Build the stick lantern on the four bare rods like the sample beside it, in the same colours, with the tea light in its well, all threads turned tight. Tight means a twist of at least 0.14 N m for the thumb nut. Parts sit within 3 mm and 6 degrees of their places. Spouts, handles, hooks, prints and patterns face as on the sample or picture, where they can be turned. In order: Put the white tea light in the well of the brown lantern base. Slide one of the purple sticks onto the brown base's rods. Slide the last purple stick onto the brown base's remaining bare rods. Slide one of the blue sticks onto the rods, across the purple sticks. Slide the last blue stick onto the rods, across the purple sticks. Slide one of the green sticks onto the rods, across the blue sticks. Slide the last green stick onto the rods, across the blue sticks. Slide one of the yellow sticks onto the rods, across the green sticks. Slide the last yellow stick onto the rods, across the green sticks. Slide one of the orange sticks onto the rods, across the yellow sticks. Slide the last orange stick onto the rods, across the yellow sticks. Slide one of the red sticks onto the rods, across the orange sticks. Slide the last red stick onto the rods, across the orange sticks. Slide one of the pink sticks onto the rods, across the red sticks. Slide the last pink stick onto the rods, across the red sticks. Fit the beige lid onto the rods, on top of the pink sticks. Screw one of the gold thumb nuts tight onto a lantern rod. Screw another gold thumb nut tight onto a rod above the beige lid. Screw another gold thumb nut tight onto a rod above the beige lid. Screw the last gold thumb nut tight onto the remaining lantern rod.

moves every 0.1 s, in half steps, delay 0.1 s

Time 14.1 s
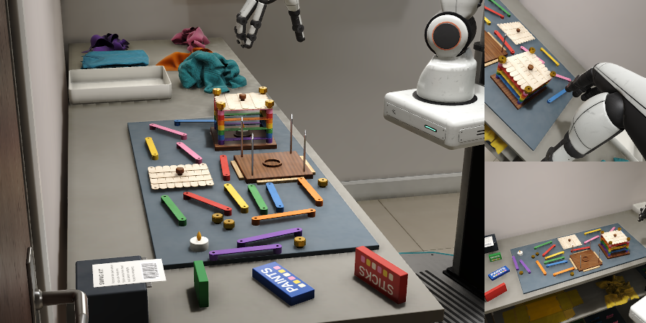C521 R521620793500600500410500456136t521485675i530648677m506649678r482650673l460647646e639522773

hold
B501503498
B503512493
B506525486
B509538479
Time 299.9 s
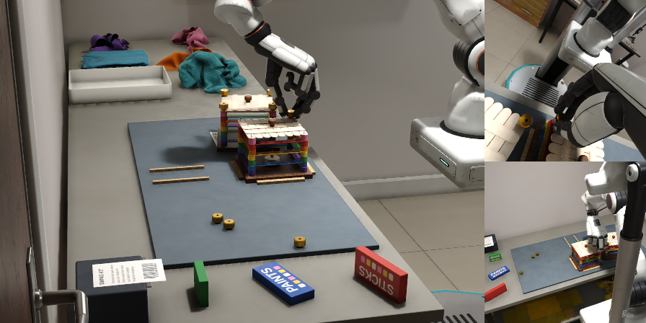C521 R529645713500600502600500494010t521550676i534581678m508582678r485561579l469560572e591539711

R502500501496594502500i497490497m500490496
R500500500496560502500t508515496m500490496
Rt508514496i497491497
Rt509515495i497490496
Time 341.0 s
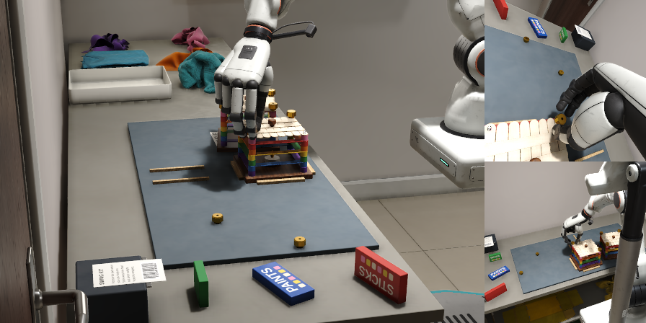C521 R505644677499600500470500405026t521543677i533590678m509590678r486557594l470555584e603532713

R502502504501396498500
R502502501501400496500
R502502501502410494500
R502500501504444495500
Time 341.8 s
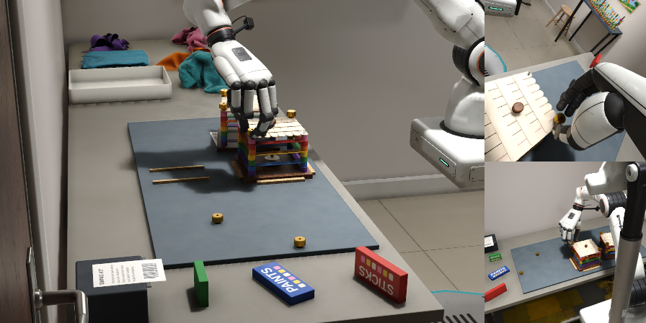C521 R505645677499600500565500424026t521543677i533590678m509590678r486557594l470555584e579550708

hold
R502498501500504500500t500506500i500497501m500494500
R502498501500508500500
R503498502500508500500t500506499i500496500m500494499
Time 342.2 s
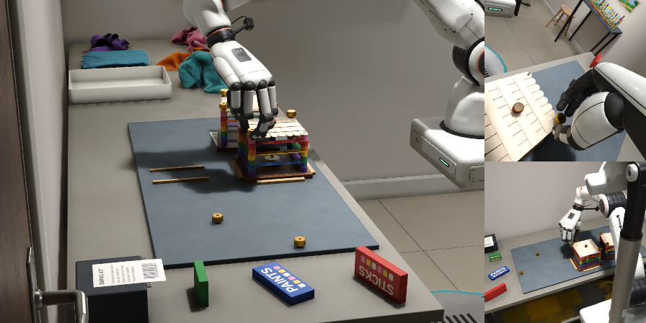C521 R505645677500600500564500423024t521544677i533590678m509589678r486557594l470555584e579550708

R503500502500506500500t500500499i500494499m500494499
R502500501500506500500i500494500m500499500
R502498501500508500500
R502498501500512500500t501505499i500500499m499498499
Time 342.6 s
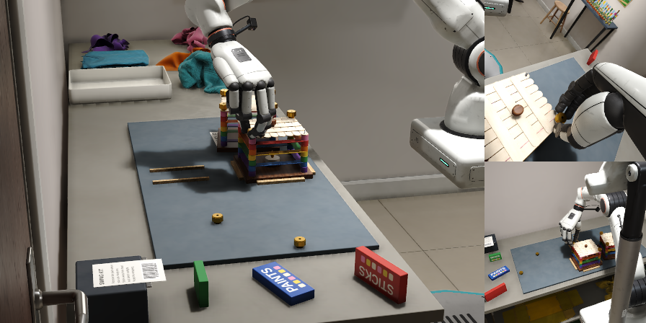C521 R505645677500600500559500419016t521546676i534584678m509583678r486557594l470555584e579549709

R502498501499522502500t502512497i499498498m499494497r499501497l501501497
R503498502499552502500t503517496i499495498m499492497r500500496l501501496
R503498502500584500500t504517495i499493497r500500496
R504496501500600500500t506515496i498492497m500495498r500500496l501501496
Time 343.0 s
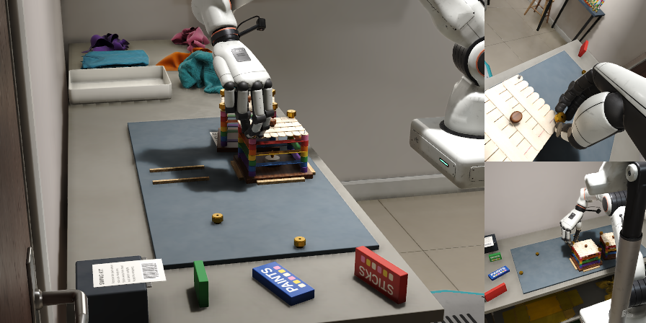C521 R505645677500600501541500409012t518549676i534584678m508580677r486558591l470556582e584545711

R504498501500604503500t506515496i498490497m500494498r500500496
R506498502499600504500r500501496l500501497
R507498500499596504500m500496498r500501496l500500497
R506498499499588504500
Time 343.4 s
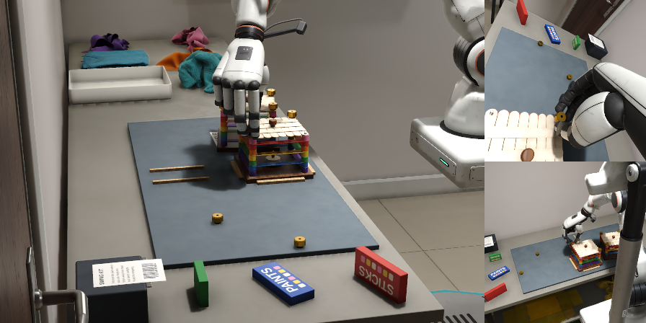C521 R505645677502600501468501405011t520550676i534585678m509578677r486557586l470557578e602533713

R504498498499576504500r499501496l500501497
R504498498500562503500
R504498498500554503500i498490496r499501497l500501497
R504498498502544501500
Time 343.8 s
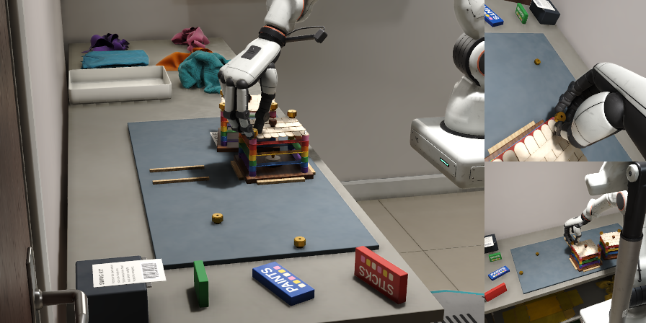C521 R505645677501600500422501438011t520549676i534584678m509578677r486559582l469558574e616527711

R502498497502536501500m500497499r500502498l500501498
R502498497502532501500
R501498498500528503500
R500498497502524501500
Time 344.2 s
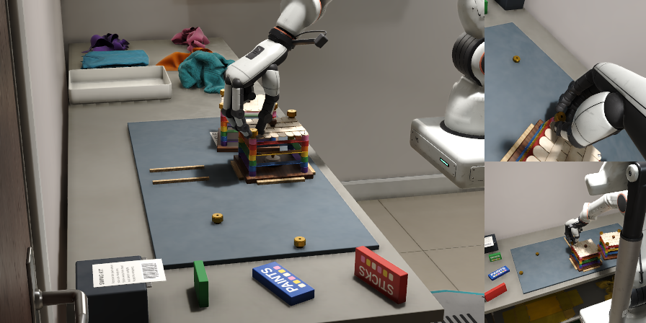C521 R506645677501600500407501464011t520550676i534585678m509579677r486560580l469559572e621526710

R501498498502524501500
R501498498502524501500
R501498498502524501500
R500498497502526501500
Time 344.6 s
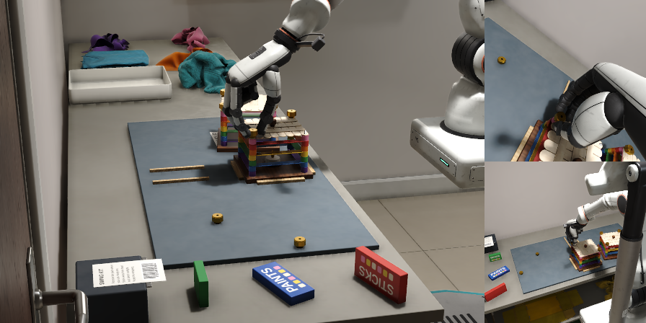C521 R506645677500600500402500482011t520550676i534585678m509579677r486560580l469560572e623526709

R500498497502530501500
R500498497500536500500
R500498497500542500500
R500498497502554501500
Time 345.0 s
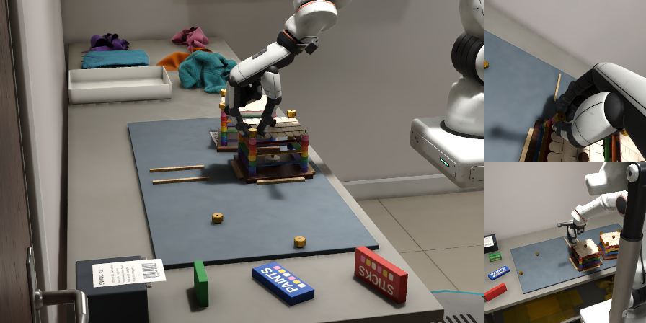C521 R506645677501600499400501504011t520550676i534584678m509579677r486560580l469560572e623526708

R500498497502568501500
R497498498502580501500
R497498498503588500500t504516495i498489497m500497499r500501499
R497498498503594500500
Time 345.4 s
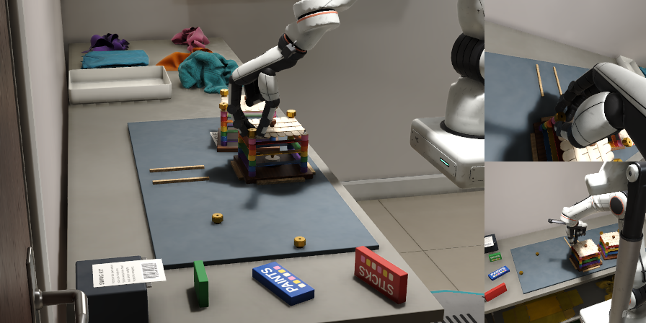C521 R506645677500600498414501551011t520550676i534585678m509579677r486560580l469560572e618527703

R498498499503598500500
R498498499501600498500
R500500500501604498500
R499500502501608498500
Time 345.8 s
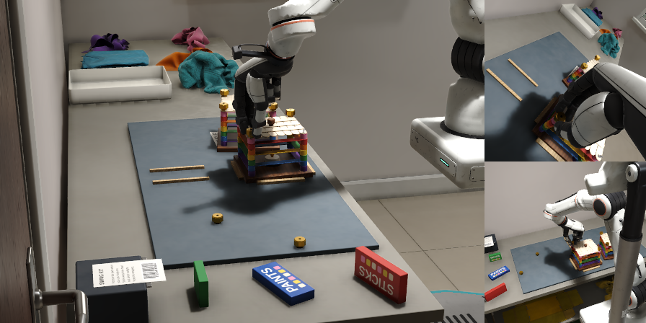C521 R506644676499600499469500595011t520550676i534584678m509579677r486561579l469560572e603535693

R499500502500610497500
R498500503500616497500
R498500503500616497500i497488496
R498502503498616499500
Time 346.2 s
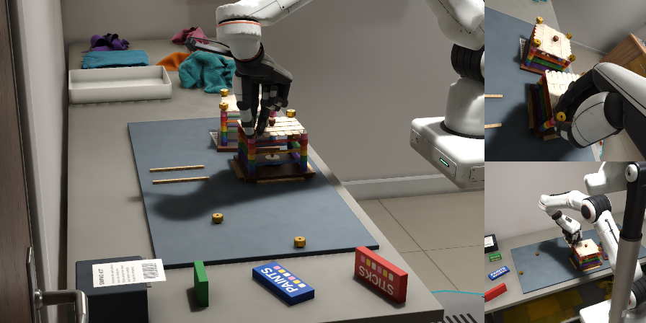C521 R506644676499600501549500587011t520550676i534584678m509579677r486561579l469560572e584550687

R498502503496614499500
R499500504496610499500
R501498506496600499500
R501498506497590500500
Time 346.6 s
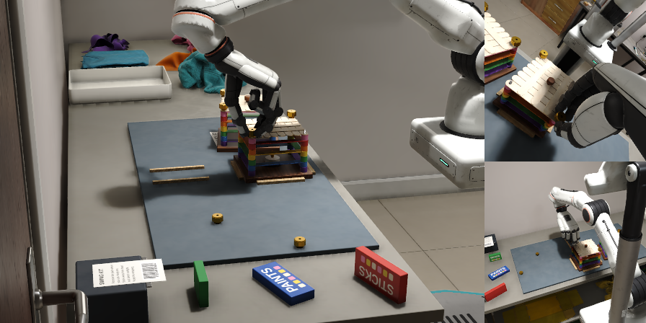C521 R505645676499600501598501521011t520550676i533584678m509579677r486561579l469560572e572561693

R501498506497584500500
R502498504497570500500
R504496505497538500500
hold
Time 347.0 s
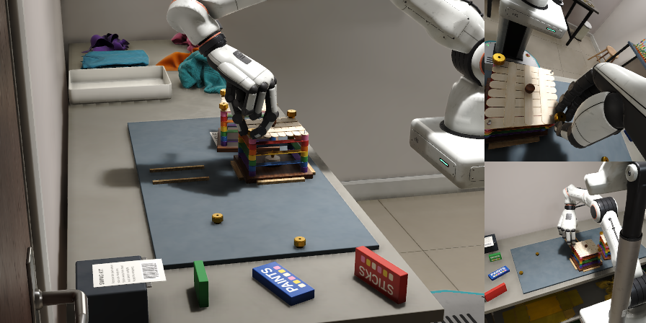C521 R505645676500600502592501461011t520550676i533585678m509579677r486561579l469560572e572558702

hold
R502500504497494500500t504513496i498489496m500498499
R502500504499492502500t502506499i499496499m500499500
R502500504500490500500t500499500i500501500m500501500
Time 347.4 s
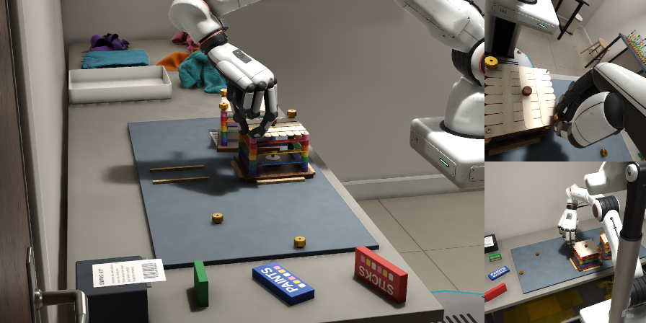C521 R505645677500600500590500457011t520550676i533585678m509579677r486561579l469560572e572557703

R503498502500488500500t500499500i500501500
R502500501500486500500t500499500i500502500m500502500
R503500502500480500500t500498500i500502500m500503500
R503500502500456500500t500496500i500504500m500506500r500500501l500500501
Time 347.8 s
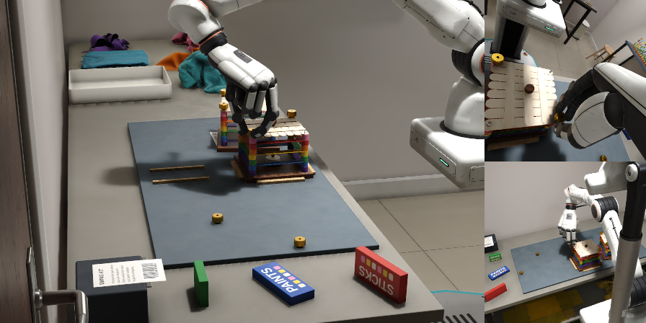C521 R505645677500600500594500465014t520548676i534587678m509580677r486561579l469560572e572558702

R502498501502432501500t501494500i500504500m500510500r500499502l500499502
R501498498502414501500t501497500i500502500m500510500r500497509l501497508
R503498500503406500500t501499500m500506500r500498506l502495507
R503498500503396500500m500501500r500496506l501498507
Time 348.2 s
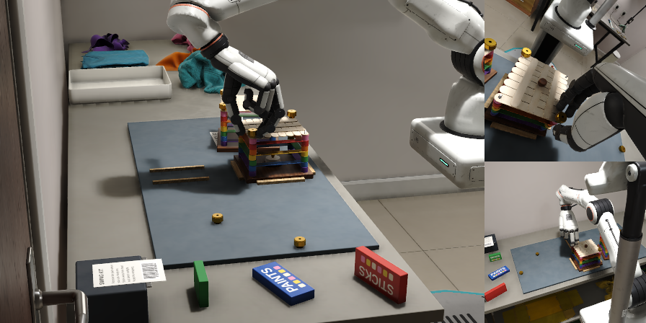C521 R505645677499600499599501510027t520542676i533591678m509590677r486559582l469558575e572560695

R503498500503388500500m500498500r500497505l500501504
R500498503504384501500l500501504
R501500506504384501500i501501500r500500503
R504500501502384501500r500501502
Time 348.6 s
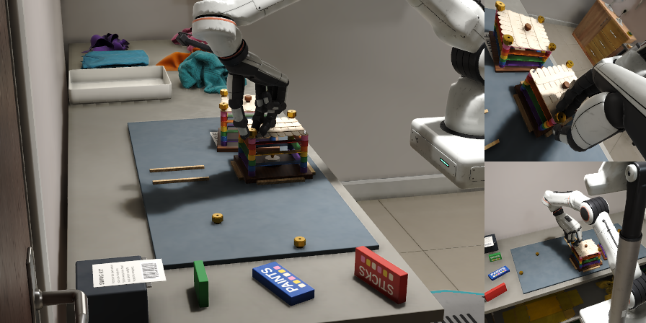C521 R505645677500600499562501579026t521543676i533589678m509590677r486555590l469557582e581553688

R503498500502390501500i501500500r500501502l501499501
R503498500502394501500l501499501
R503498500500394503500r500501502
R504498501499398502500
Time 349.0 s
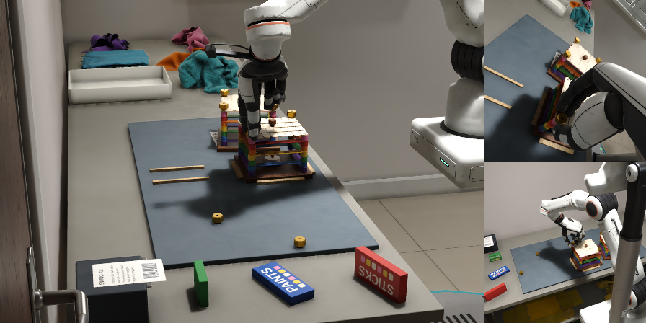C521 R505645677501600500483500599025t521543676i534589678m509590677r486556593l470555584e599538690

R506496502499400502500
R503498502499402502500
R503498502498406503500
R503496502498416503500
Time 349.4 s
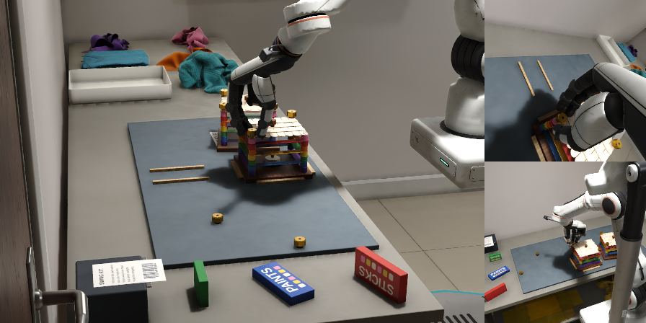C521 R505645677501600501420500560025t521543676i534589678m509590677r486557594l470555585e615529700

R503496502496430502500
R503498502497442500500
R500498503497454500500
R499496502496464502500
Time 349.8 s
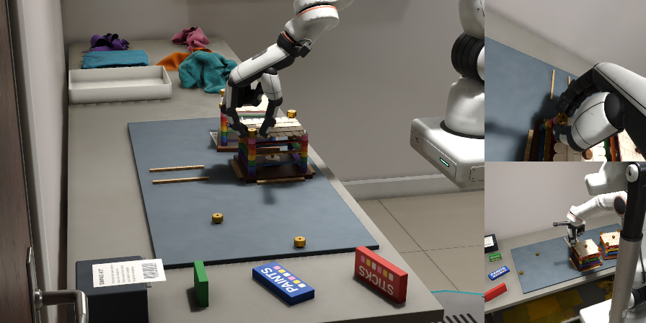C521 R506645677501600501400501509025t521543676i534589678m509590677r486557594l470555585e622526707

R500496503496468502500
R500496503497472500500
R500496503497476500500
R500498500497478500500
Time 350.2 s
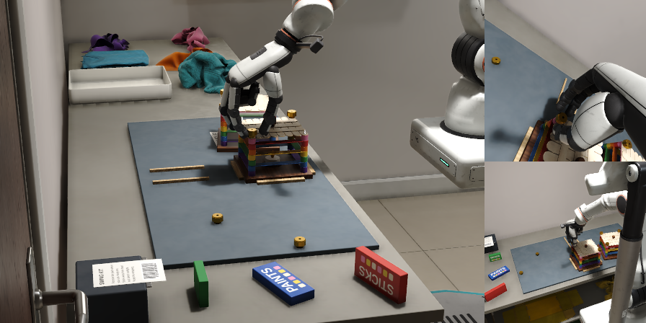C521 R506645677500600501401501484025t521543676i534589678m509590677r486557594l470555585e623526709

R502500501499478502500
R500498503500476500500
R500498503498474499500
R500498500498470499500
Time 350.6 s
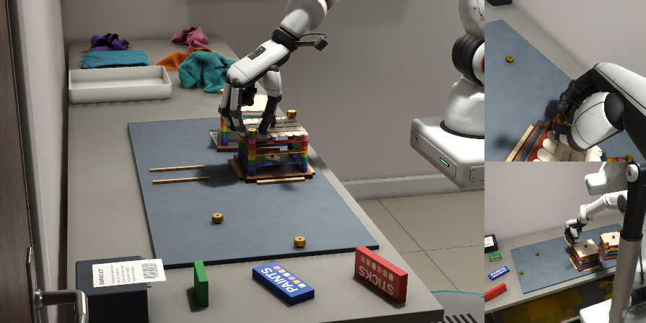C521 R506645677500600501406500467025t521543676i534589678m509590677r486557594l470555585e622526710

R502498501500464500500
R502498501499458502500
R500498503497454500500
R499498502498446499500
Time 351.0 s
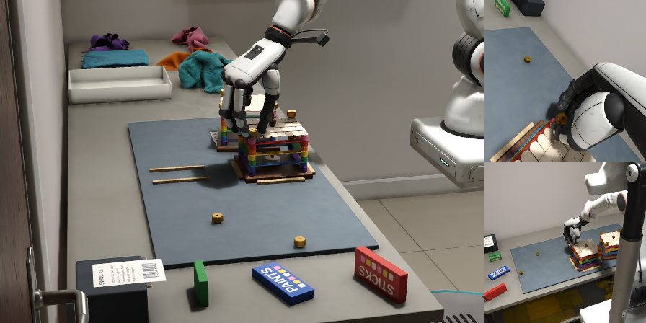C521 R506645677500600501418501443025t521543676i534589678m509590677r486557594l470555585e618527711

R502500501498434499500
R500500503498422499500
R500498503498412499500
R500500503500404497500
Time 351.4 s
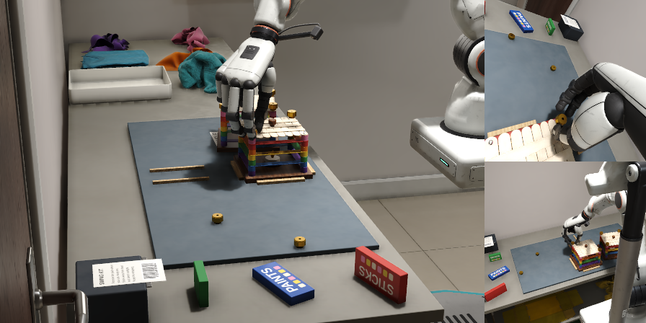C521 R505644677499600501454500411025t521543676i534589678m509590677r486557594l470555585e607530712

R500502503501398498500
R500502503502398497500
R502500501501400496500
R502500501502408494500
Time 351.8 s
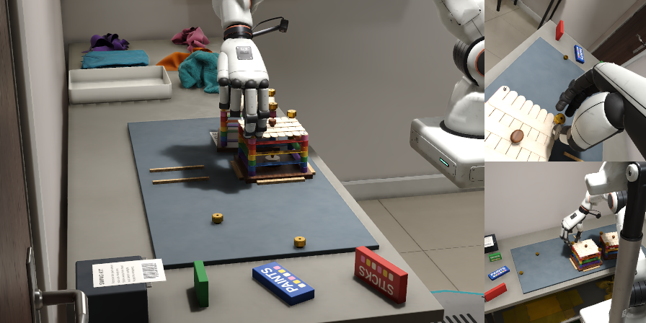C521 R505644677498600500526501403025t521543676i534589678m509590677r486557594l470555585e589541712

R502502501504444495500
R502502501502482497500
hold
hold
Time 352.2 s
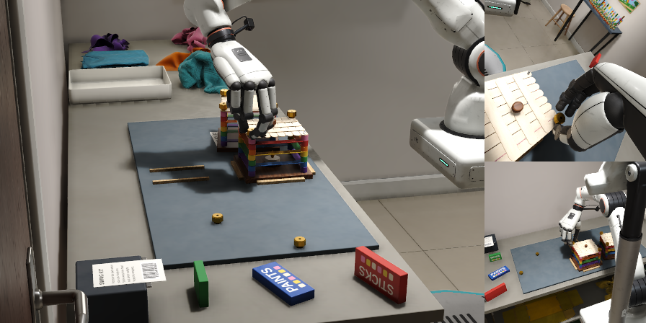C521 R505645677499600499565500424025t521543676i534589678m509590677r486557594l470555585e579549708

hold
hold
R503498502501504498500t501504500i499495500m500496500
R503498502501506498500
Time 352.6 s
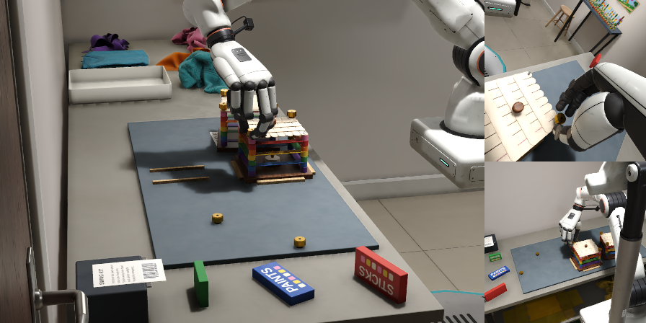C521 R505645677500600500564500423025t521543676i534589678m509590677r486557594l470555585e579550708

R500498503502508501500t500504500i500495500m500496500
R502498501499508502500t500504500i500495500m500496500
R502498501500508500500t500498500i500499500m500496500
R502498501500508500500m500496500
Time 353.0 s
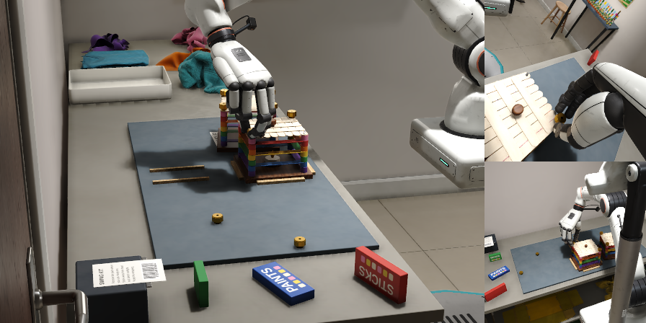C521 R505645677500600500560500420017t521546677i534584678m509585678r486557594l470555585e579549709

R503498500500512500500m500496500
R503498502499520502500m500496500
R503498502499552502500m500499500
R503498502500584500500t502506499i500496499m500499499r500500499l500500499
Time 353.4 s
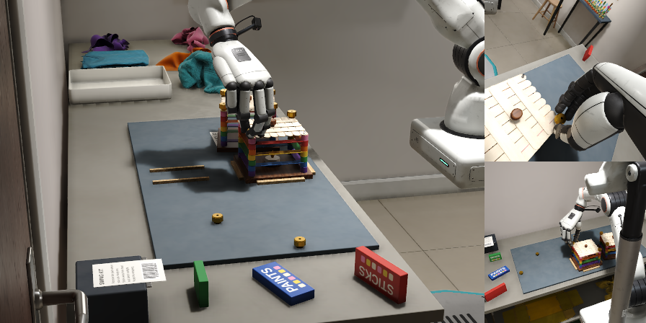C521 R505645677500600500552500414017t519544676i534584678m509580678r486557594l470555585e581547710

R505498504500600500500t504513497i499493498m500496498r500500496l500500496
R506498505499604502500t507517496i498490497m500494497l501500496
R506500505500602503500r500500496l501501496
R508498503500596503500t506514496i498490497m500496498r499500496l501501496
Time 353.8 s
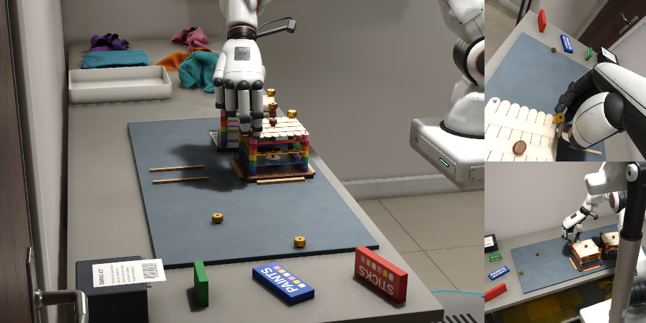C521 R505645677501600501486501401009t516550675i534583678m509576676r486557591l470555581e597535713

R507498500499586504500i498489496m500497499r499500496
R507498500499576504500r500501496l501501497
R506498499500564503500r500501496l500501497
R507498498502554501500
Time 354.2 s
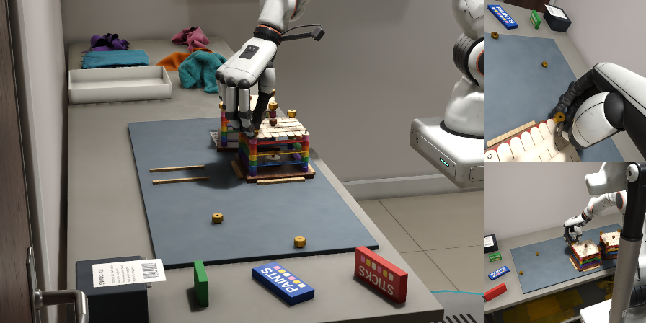C521 R505645677501600500429501429007t516551675i534584678m509575675r486557586l470557577e614528712

R507498498503544502500r500501496l500501497
R504498498503538502500
R504498498502532501500
R504498498502528501500t505513496r499502498l500501498
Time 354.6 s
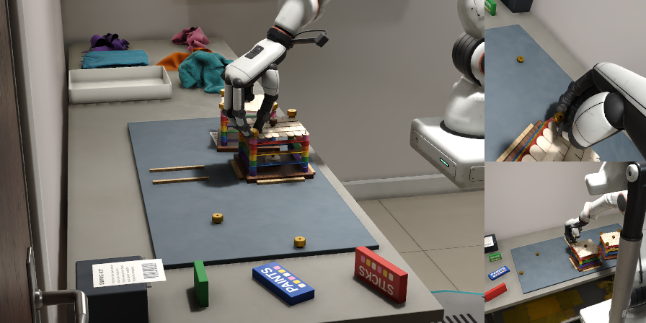C521 R505645677501600500409501459007t517551675i534584678m509575675r486558582l470558574e620526710

R502498497502524501500
R501498498500524500500
R503498500500524500500r500502499
R503498500502524501500
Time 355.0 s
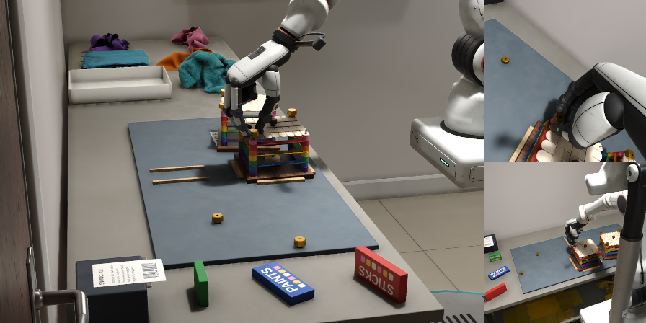C521 R506645677501600499403500477007t516551675i534584678m509575675r486560580l469559572e622526709

R501498498502526501500
R501498498502530501500
R501498498502536501500
R501498498501542498500
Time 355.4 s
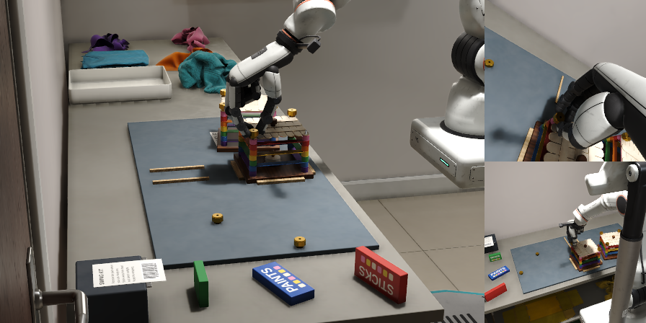C521 R506645677500600499400500497007t516551675i534583678m509575675r486561579l469559572e623526708

R500498497501554498500
R498498499502566501500t504513497i498489497m500499500
R497498498503578502500
R498498499503588500500
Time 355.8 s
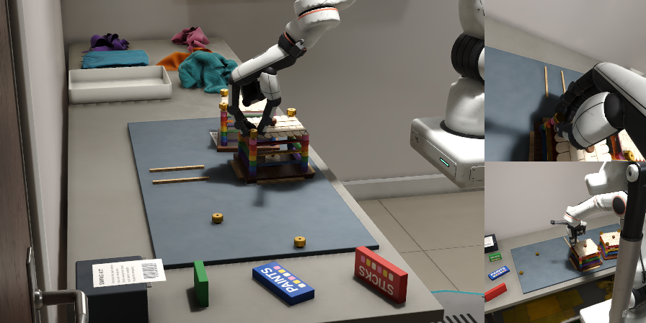C521 R506645677500600499407501536007t516551675i534583678m509575675r486561579l469559572e620526705

R498498496501596498500
R498498496501600498500
R498500496503602500500
R500500497501604498500
